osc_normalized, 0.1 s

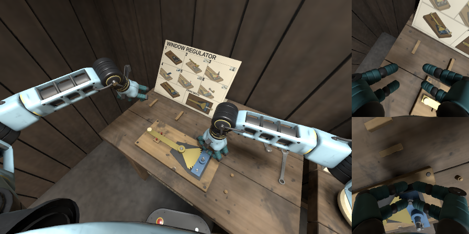R 399 -87 842, 0 1 -100, -69 -73 0, 7, tips 19 -12 109, 19 12 109, -19 11 108, -19 -12 109. L 561 267 945, 49 -4 -87, 6 -99 8, 40, tips 19 28 112, 19 -28 112, -19 -28 112, -19 28 112. Base. Camera 128 13 1370, 62 10 -77, 17 -99 0

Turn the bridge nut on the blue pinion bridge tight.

[-0.025, -0.007, 0.002, -0.001, -0.001, -0.325, 0.87, 0.000, 0.000, 0.000, 0.000, 0.000, 0.000, 0.000, 0.000, 0.006, 0.000, 0.000, 0.000, 0.000, 0.000, 0.000, 0.000, 0.000, 0.000, 0.28, 0.000, 0.000, 0.000, 0.000, 0.000, 0.000, 0.000, 0.000, 0.000, 0.000, 0.000, 0.000, 0.000, 0.000, 0.000]
